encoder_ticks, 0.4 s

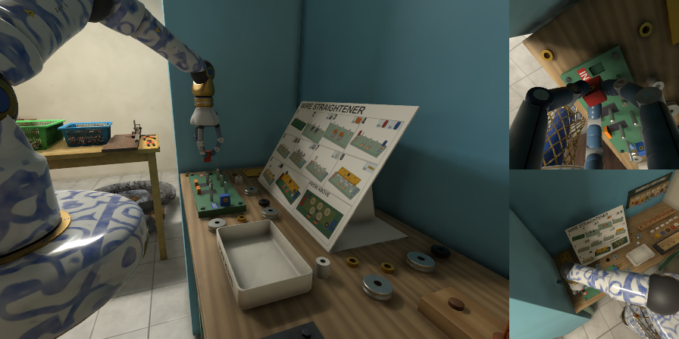R joints -75 50 -38 77 33 62 92, 395 447 97, 0 2 -100, 51 -86 -1, 17, tips 0 -15 146, 15 9 146, -15 9 147. Torso joints 535. Base. Camera 281 -360 280, 32 90 -29, 94 -33 1
1192,2621,1617,2930,2424,2758,3091,17,0,-15,146,15,9,146,-15,9,147,535,0,0,2048

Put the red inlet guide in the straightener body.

1281,2623,1693,2969,2512,2709,2985,3,0,-3,140,1,1,138,1,-3,137,535,0,0,2048
